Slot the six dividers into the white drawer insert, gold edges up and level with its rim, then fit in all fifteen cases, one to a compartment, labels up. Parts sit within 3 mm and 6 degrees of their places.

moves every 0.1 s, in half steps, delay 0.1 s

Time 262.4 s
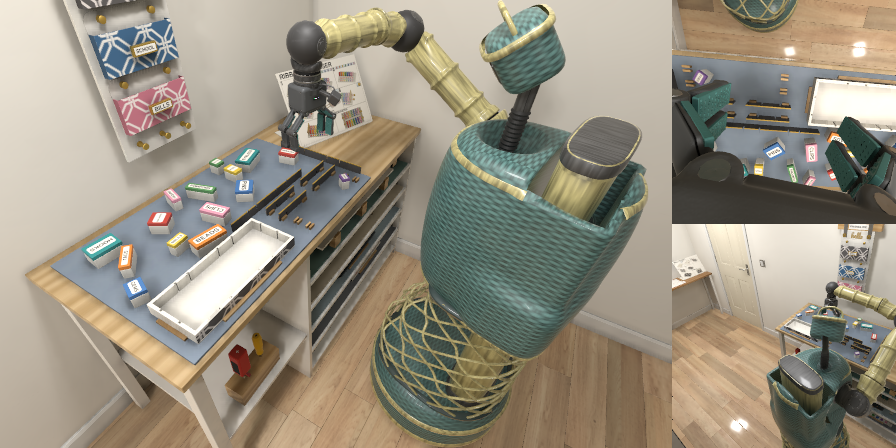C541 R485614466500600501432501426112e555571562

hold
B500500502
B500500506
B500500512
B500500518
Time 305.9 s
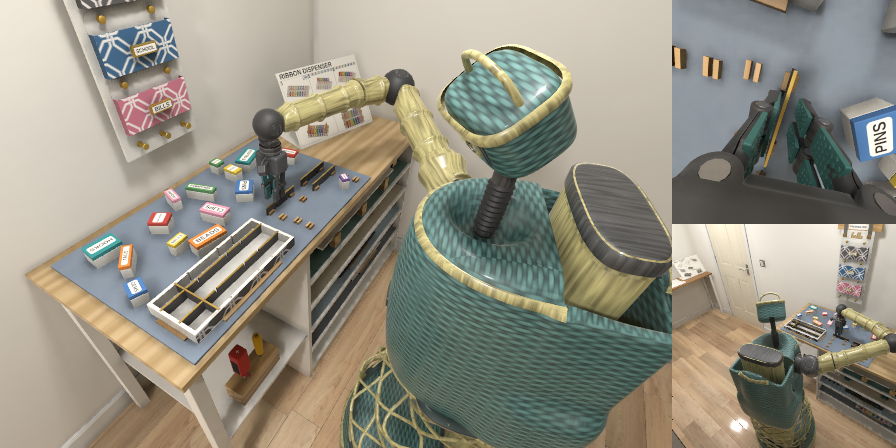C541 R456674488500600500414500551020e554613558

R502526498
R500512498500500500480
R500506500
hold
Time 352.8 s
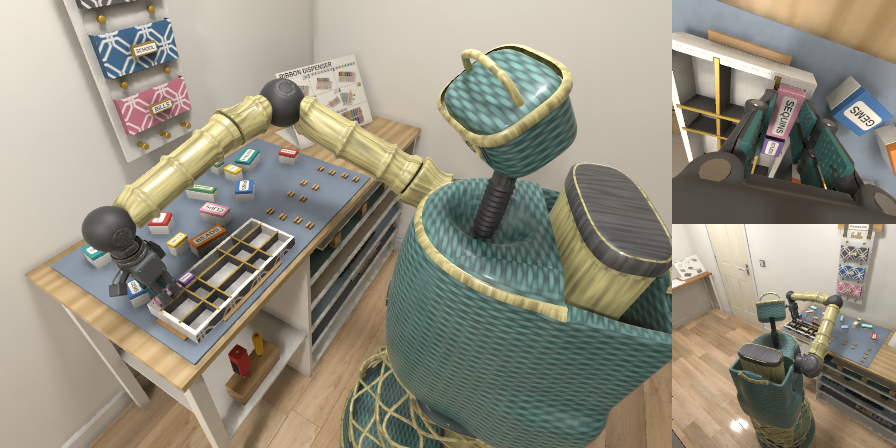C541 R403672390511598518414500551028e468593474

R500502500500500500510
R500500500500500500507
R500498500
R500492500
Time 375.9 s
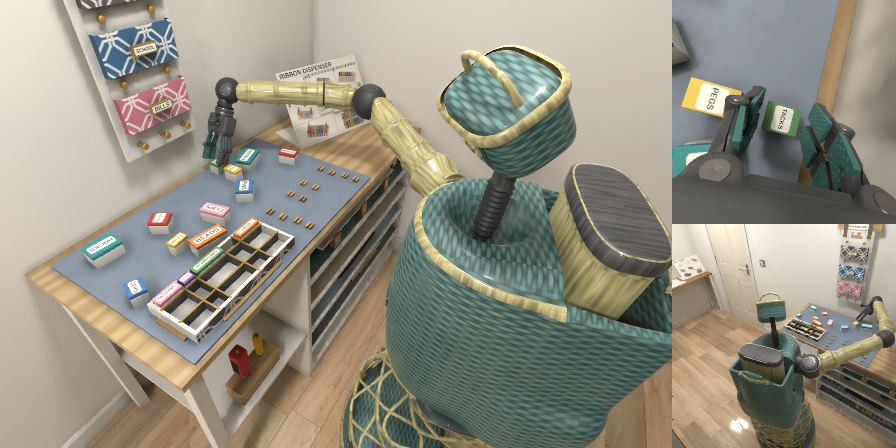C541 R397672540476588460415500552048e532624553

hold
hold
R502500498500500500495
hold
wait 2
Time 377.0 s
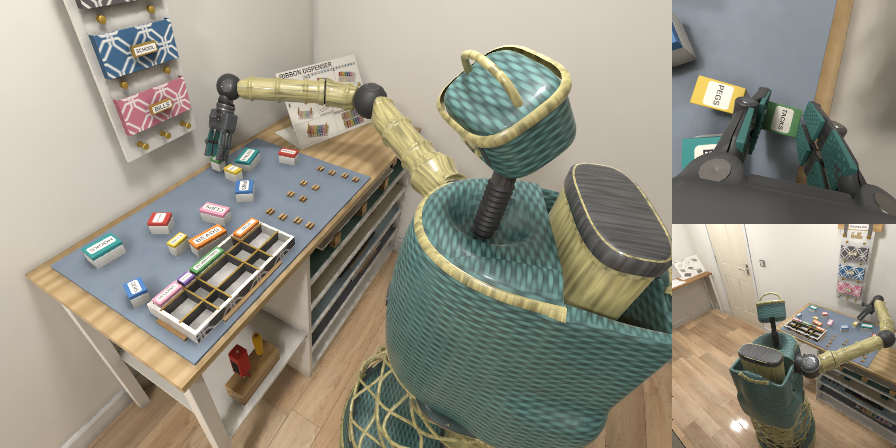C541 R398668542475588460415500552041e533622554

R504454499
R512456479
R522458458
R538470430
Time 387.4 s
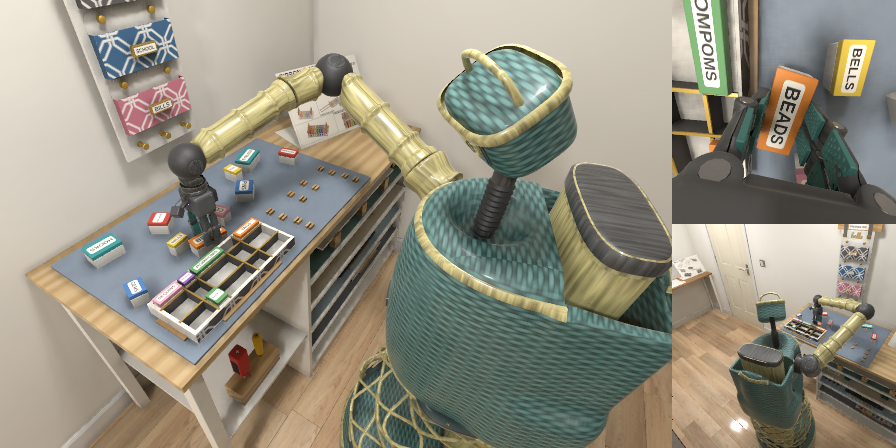C541 R414674442500600500426500567042e500592522

R503436495
R506428490500498500500
R519442475500496500500
R533464456502494500500
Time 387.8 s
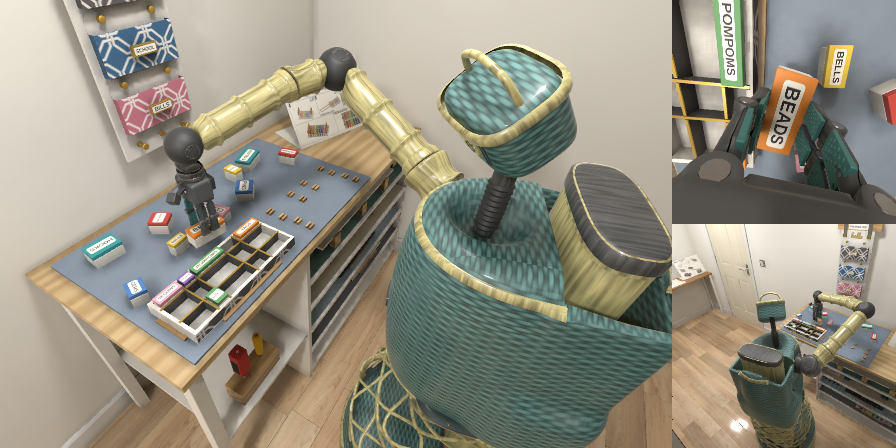C541 R415662442500600500425500567042e503586521

R551484432502490500500
R565494414500488500500
R570496407498488500500
R568500409498486498500
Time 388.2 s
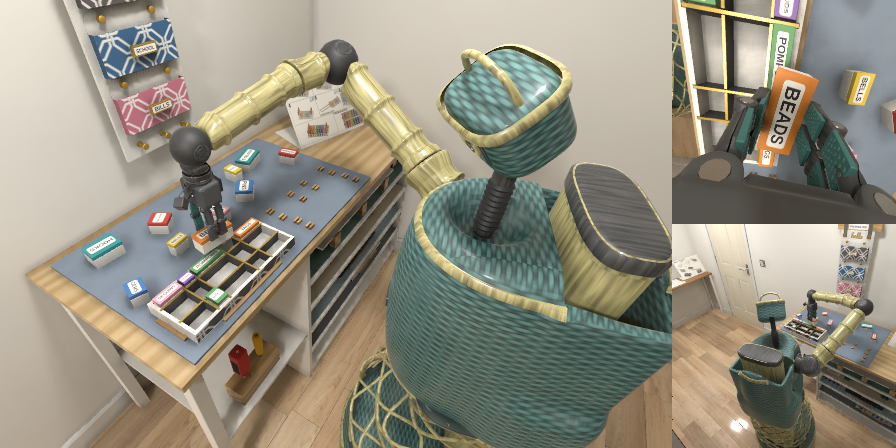C541 R423658430500600501422499562042e503581517

R561506421500486498500e482492473
R551510434500490498500
R538514451498492498500
R527516463498494500500
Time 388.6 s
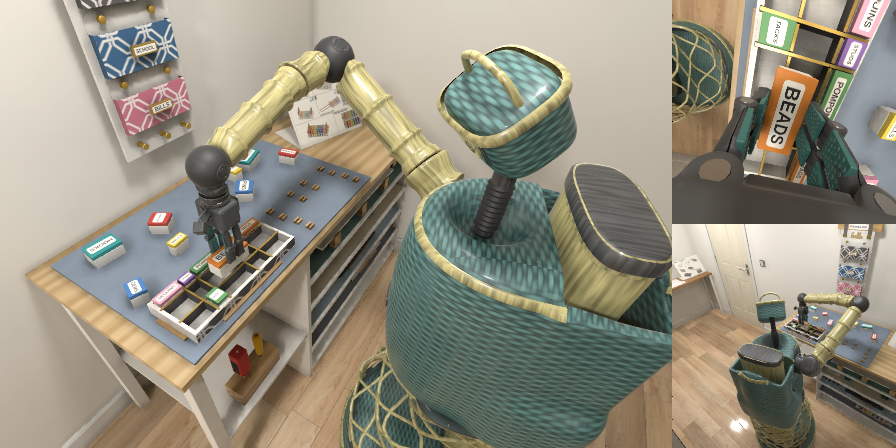C541 R438659410500600501416499554042e499578511

R514510481
R507502492
hold
R500500498
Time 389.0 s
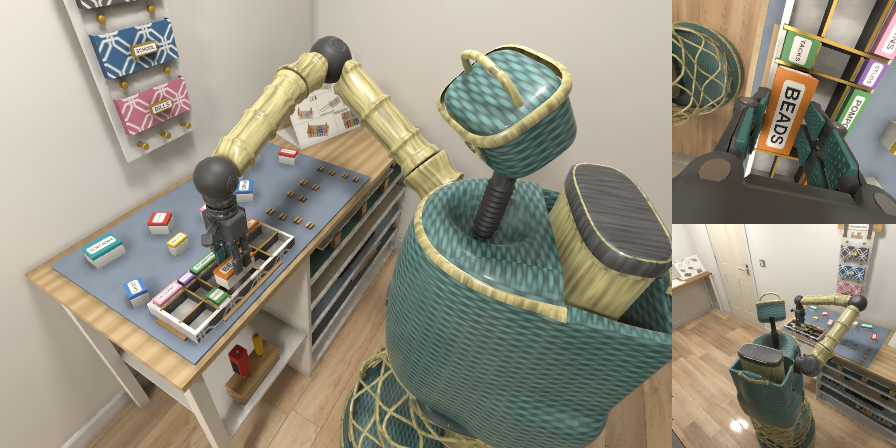C541 R442661405500600500414500552042e498577509

R500500498
hold
hold
R500504502
R500506502502500498500
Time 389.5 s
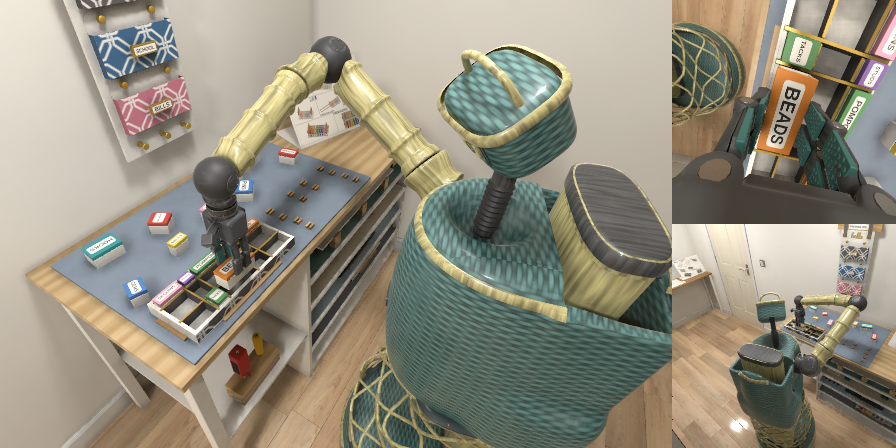C541 R442661405500600500414500552042e498577509

hold
R500502500
R500506500
R500512500
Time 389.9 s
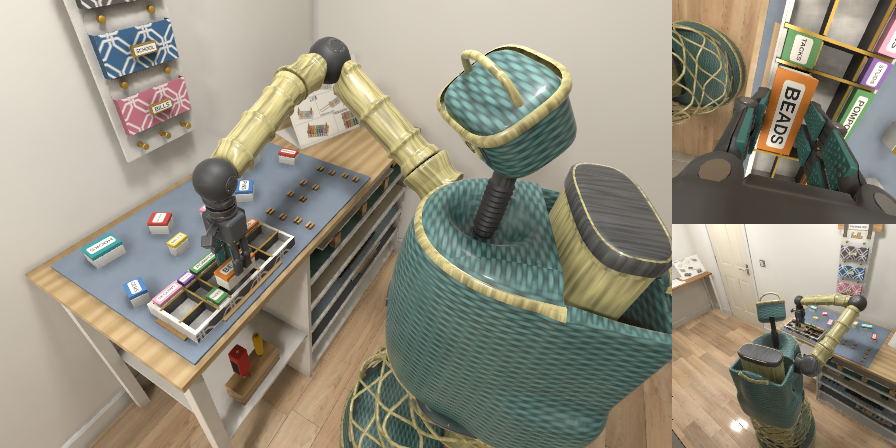C541 R442662405501600501414500552042e497578508

R500520498
R502524498
R502526500
R500524500
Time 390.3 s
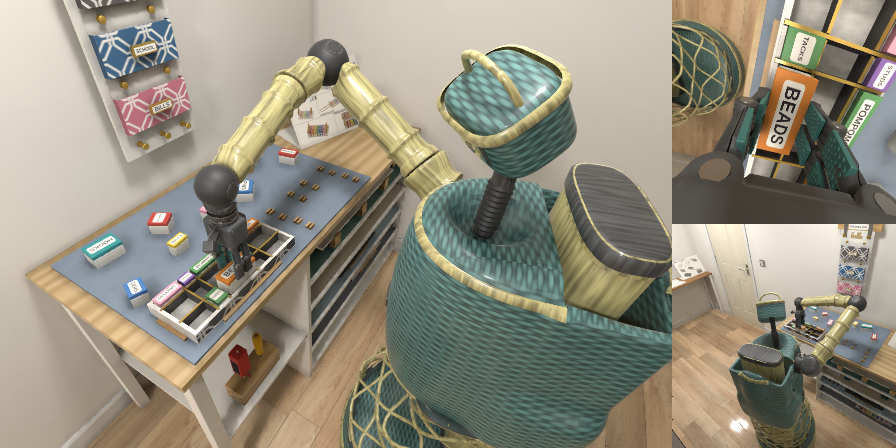C541 R442666405501600501414500552042e496579508

R500524500
R500524500
R500518498
R500512498
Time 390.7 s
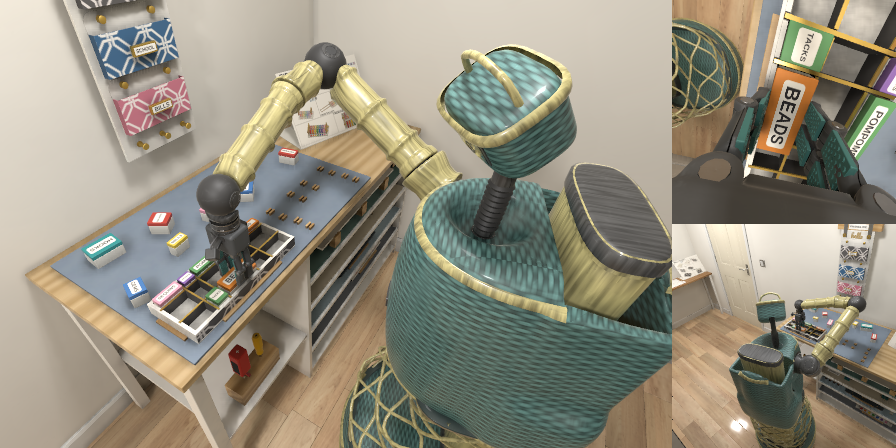C541 R442671405501600501414500552042e494581508

R500506500
R500502500
hold
hold
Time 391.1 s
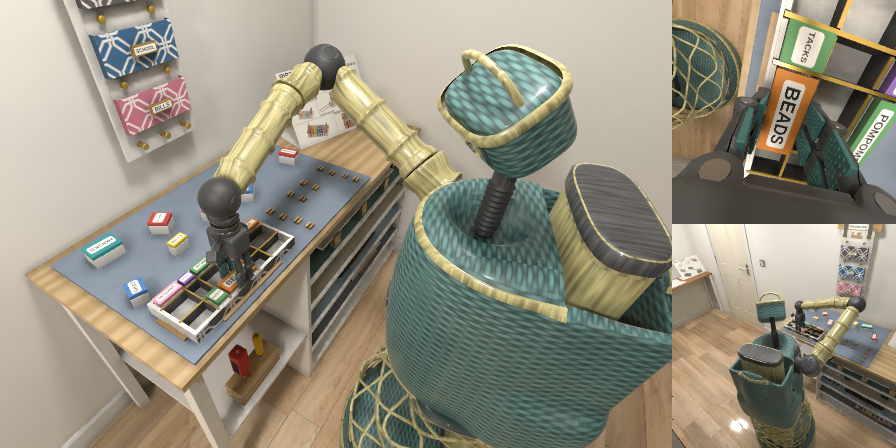C541 R442673405501600500414500552042e494582508

R500502500500500500510
R500500500500500500507
R500498500
R500494500
R500480500
R497466503500500500497
R480468512500500500493
R460478525500498500500
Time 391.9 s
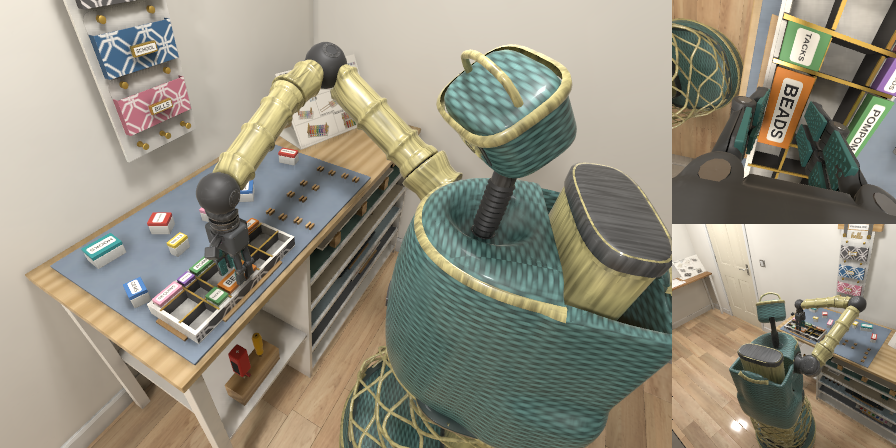C541 R442669405501600500414500552039e495580508

R436490543
R418498555500498500500
R405500564500496502500
R400500567500494502500
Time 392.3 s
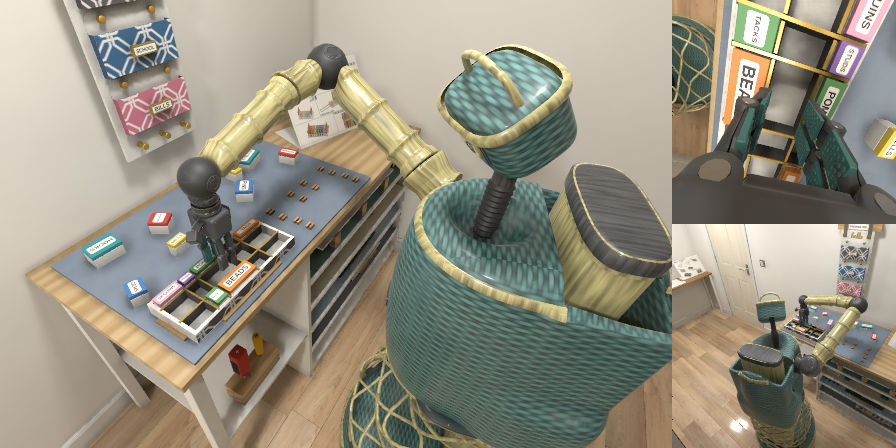C541 R429666414501600500414501550040e495583511

R402500566500494502500
R405502564
R418502555502496502500
R432506545
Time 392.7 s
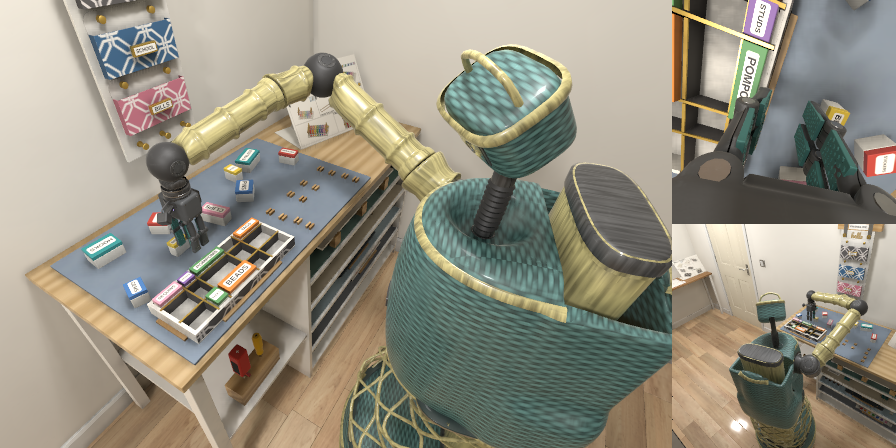C541 R410666427501600500412501547040e492589512

R448510534500496502500
R462512525
R480510512
R491502504
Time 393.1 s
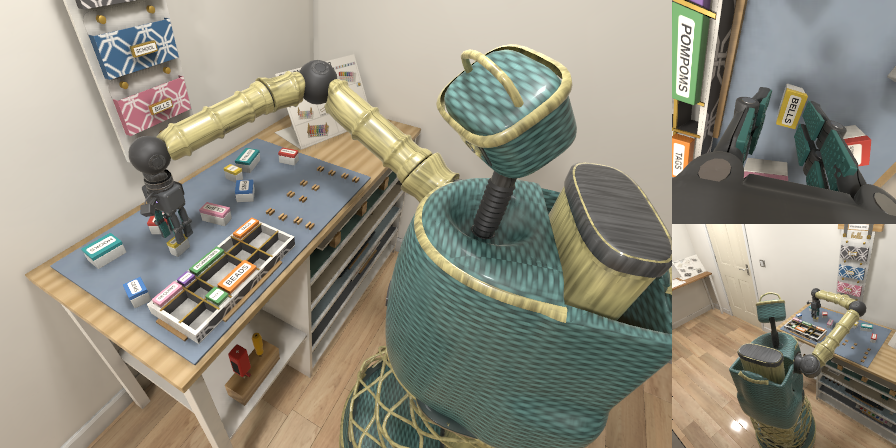C541 R395668438501600500411501545040e489593511

hold
hold
hold
R500510498
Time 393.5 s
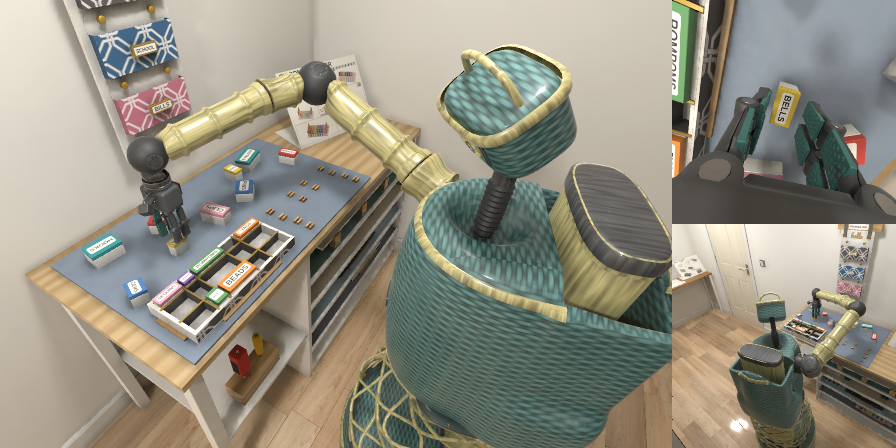C541 R394669438500600500411500545040e489594511

R500520498
R500524498
R502522498
R502516498
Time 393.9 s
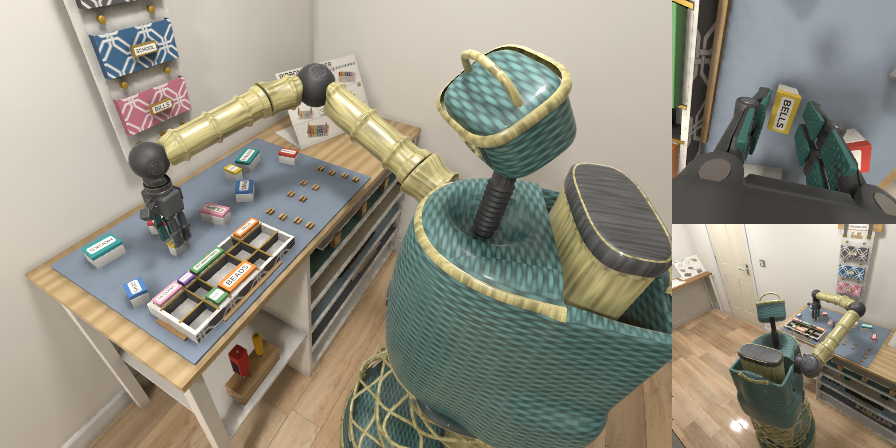C541 R394672438500600500411500545040e488595511

R500508500
R500502500
R500500500500500500483
hold
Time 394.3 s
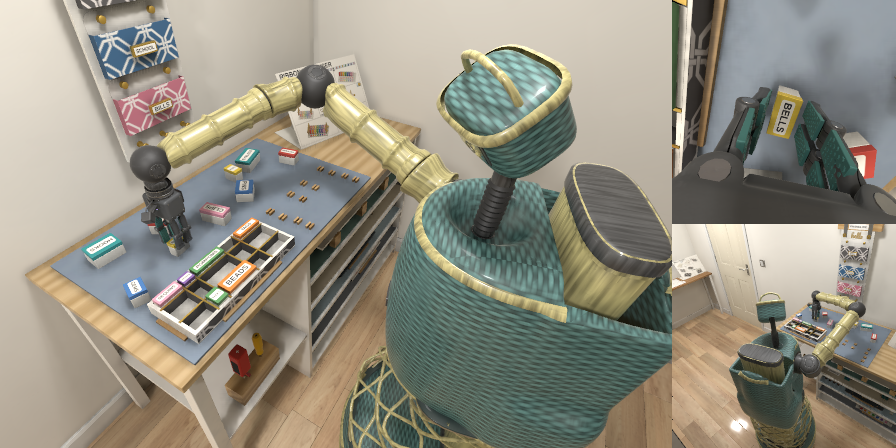C541 R394674438500600500411500545040e487596511

hold
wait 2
R502500498500500500495
hold
hold
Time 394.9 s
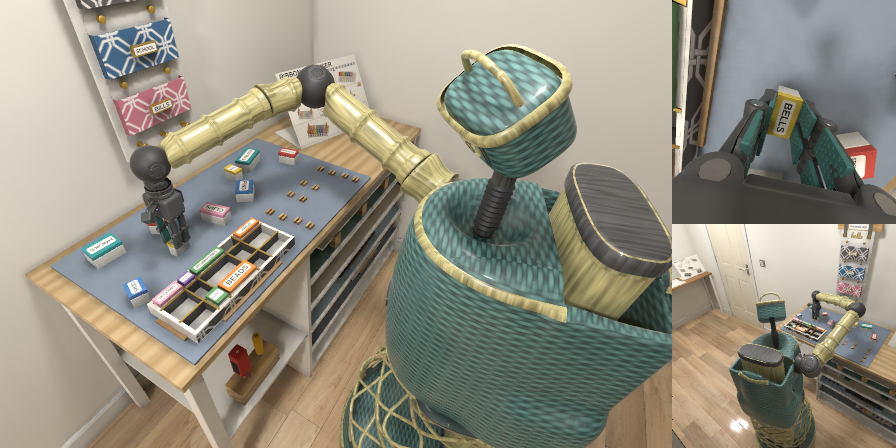C541 R394674438500600500411500545028e488596511

R500500500
R500498500
R500480500e502498502
R500456500e506488501
R504434499
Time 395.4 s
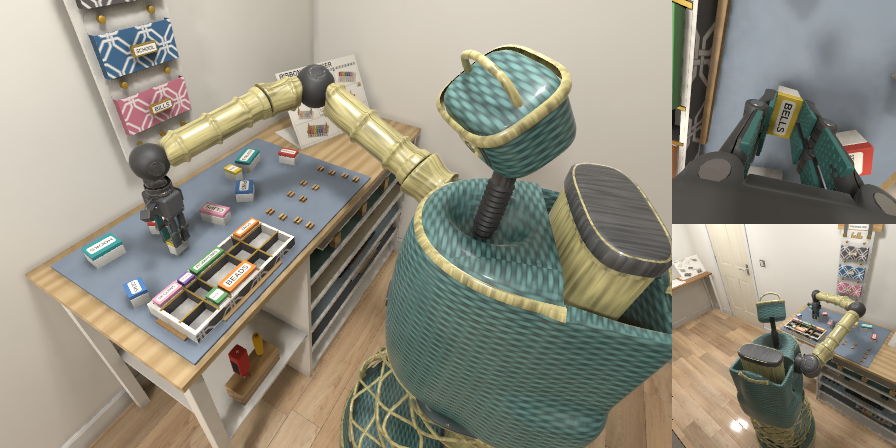C541 R394672438500600500411500545028e488596511

R512426497
R534444499500502500500
R561468497500504500500
R589484495500504500500
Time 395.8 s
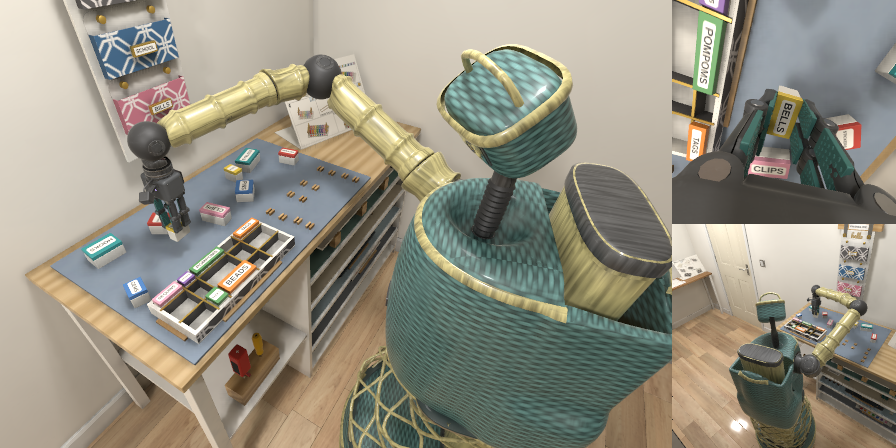C541 R400659437500600500411500546028e492590512

R607494491500506498500
R602504490500506498500
R587510493500504498500
R567516496500504498500
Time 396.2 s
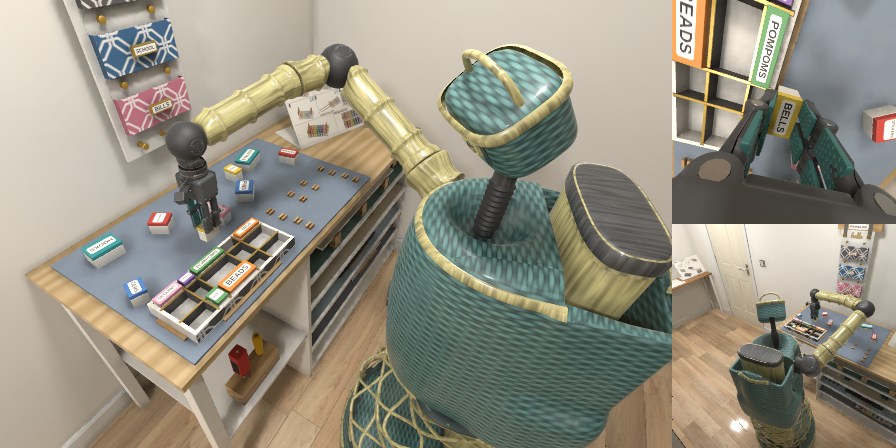C541 R419658436499600500413499549028e503585520

R548518496500504498500
R528512498
R512504497
hold
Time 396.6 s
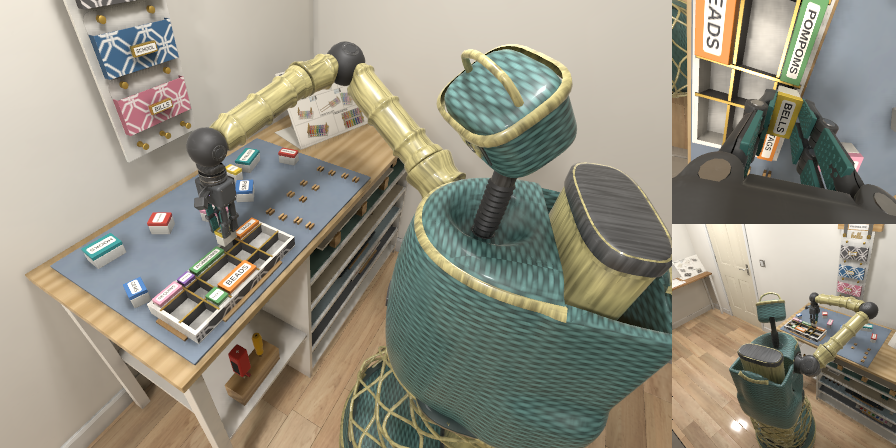C541 R430661435500600500414500551028e508584525

hold
hold
R502502502
R502506502502500502500
hold
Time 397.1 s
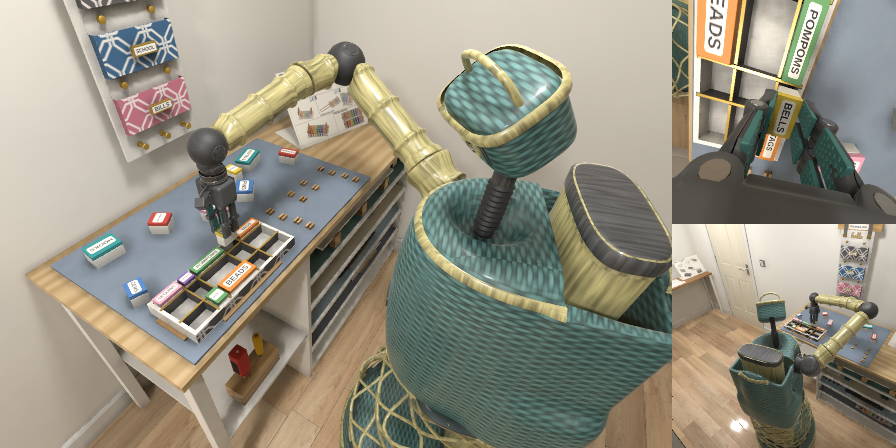C541 R430661435500600500414500551028e509584525

R500502500
R500506500
R500512500
R500520498
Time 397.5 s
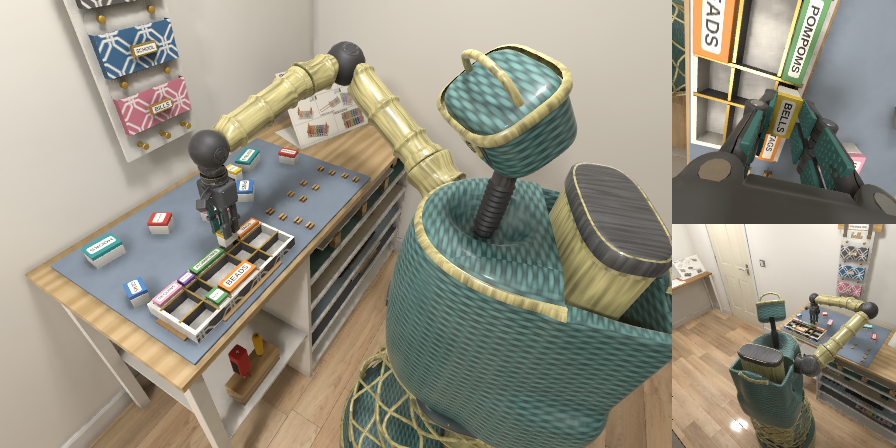C541 R431662435499600501414499551028e509584525

R500524498
R500526500
R500526500
R500524500e493518506
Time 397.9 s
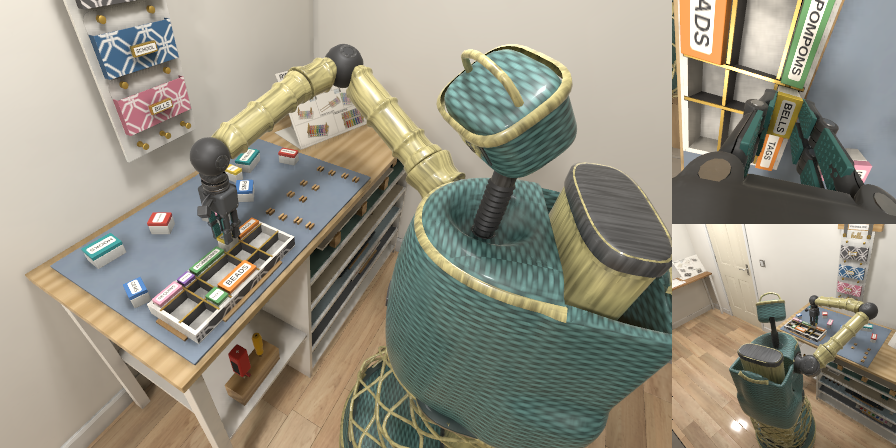C541 R430667435499600501414499551028e507586525

R500524500e493518506
R500520500
R502512498
R502506498
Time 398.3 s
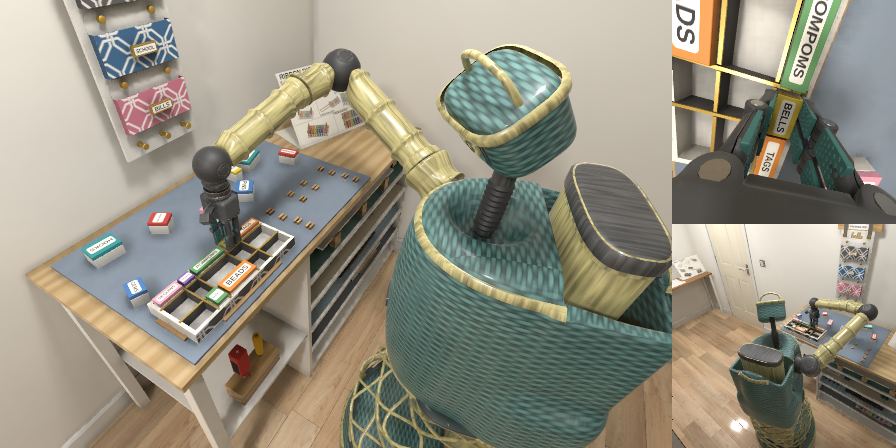C541 R430673435499600501414499551028e506589525

R500502500
hold
hold
R500500500500500500510
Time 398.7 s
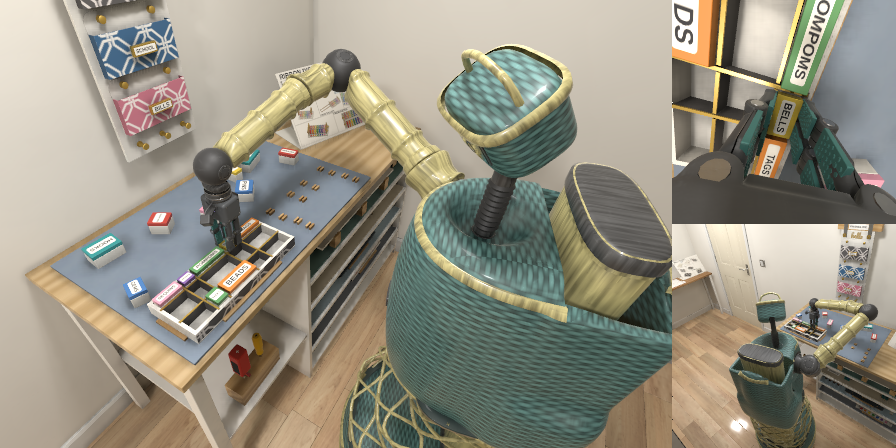C541 R431673435499600501414499551028e506590526

R500500500500500500507
R500498500
R500492498
R500478500
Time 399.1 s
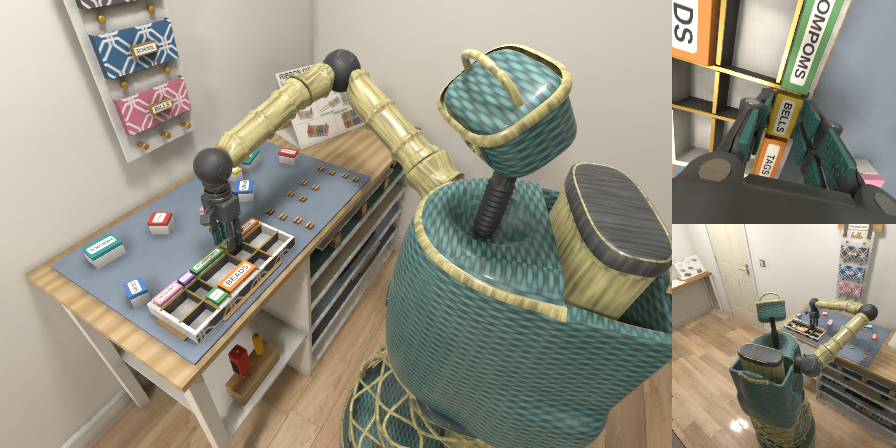C541 R431673435499600501414499551035e506590526

R501466506500504500519
R505466523500512500500
R510476545500520500500
R518490574500526500500
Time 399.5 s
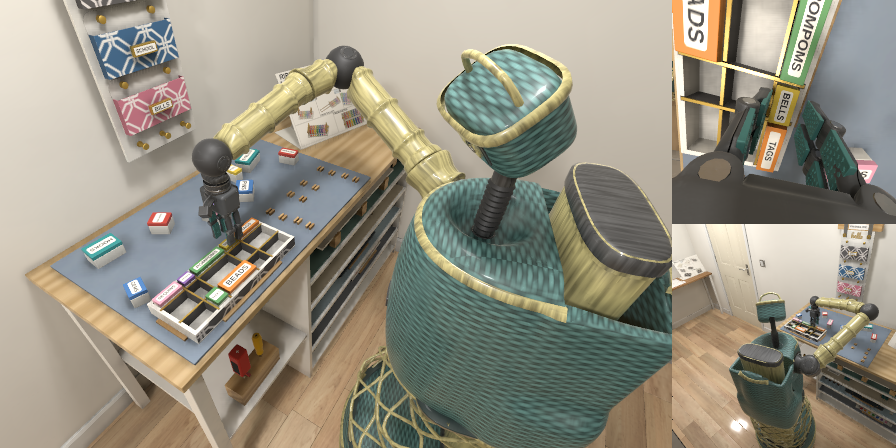C541 R431668437499600501415499553039e509587527

R524496599500532500500
R527498613500534500500
R528500619500532500500
R526500619500532500500e584530555
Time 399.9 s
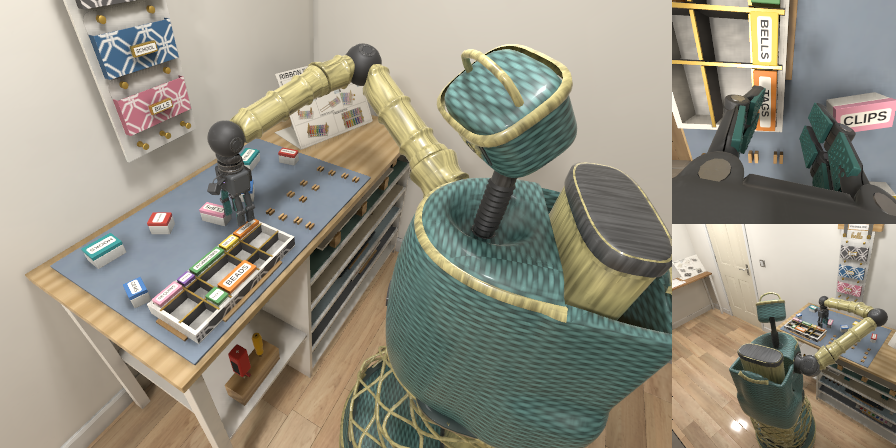C541 R436666458499600500431499572054e524589538

R526500621502534498500e581532552
R526500621502534498500
R528498619502532500500
R528500619502532500500
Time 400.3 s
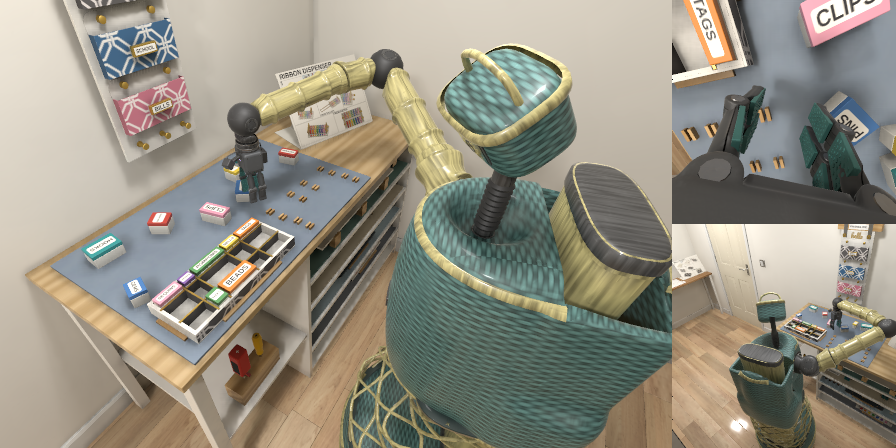C541 R442666485500600500451500587054e543596550

R528500619502534500500
R526500621502534500500
R526498621502532500500e565540525
R526498619500532498500
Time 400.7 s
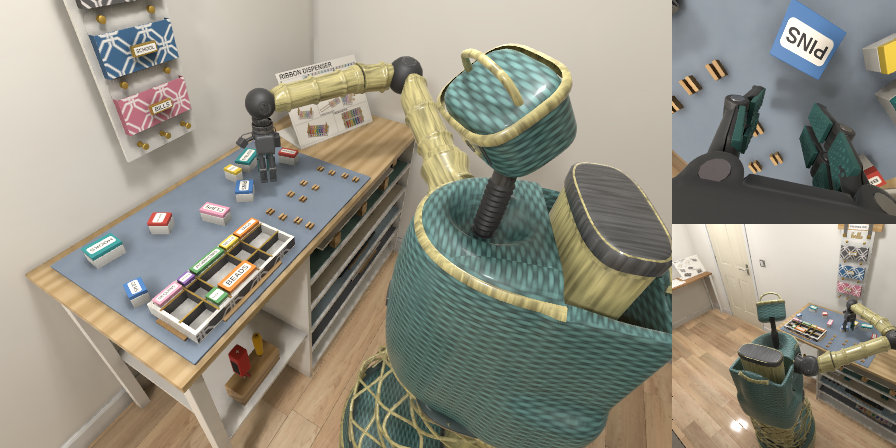C541 R449666512499600500475500597054e560603557

R526500619502532498500
R527498617502534500500
R526498611502534500500
R521500598502532500500
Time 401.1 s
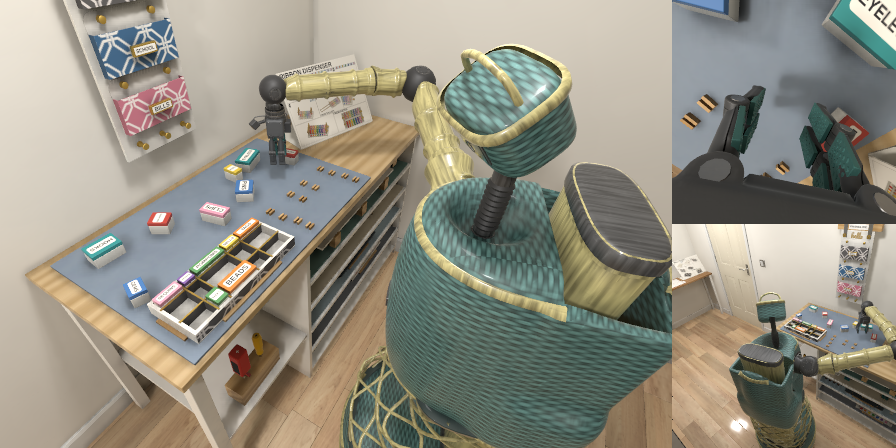C541 R455666538500600499500501600054e573611561

R516504583502532500500
R513508561502530500500
R509512543502524500500
R505508523502516500500
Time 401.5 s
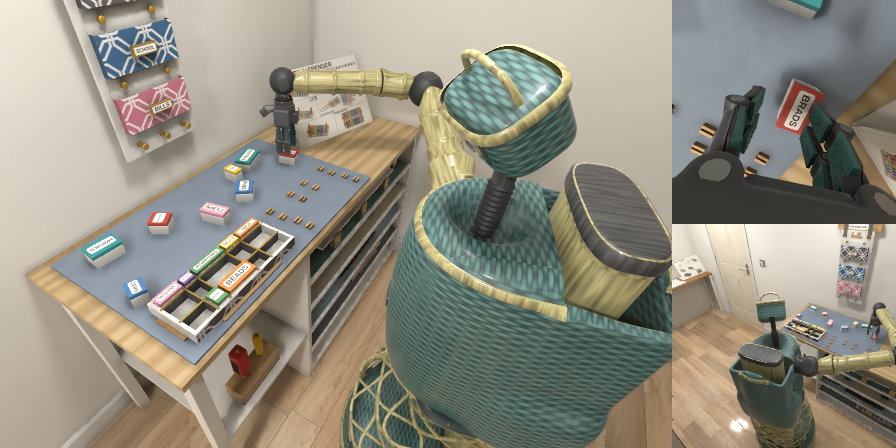C541 R459667556500600499524501597054e580615562

R502502510
R500498502502502500500
hold
hold
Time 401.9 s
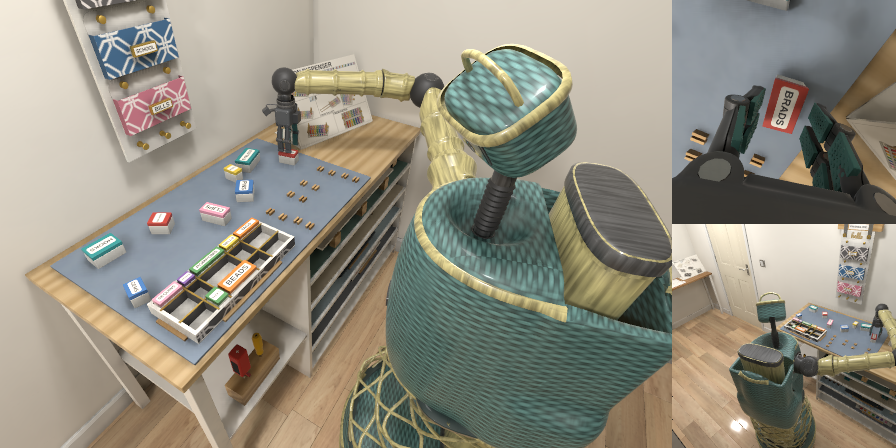C541 R460669560500600500531500595054e580616562

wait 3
R499498496
hold
R500498498
hold
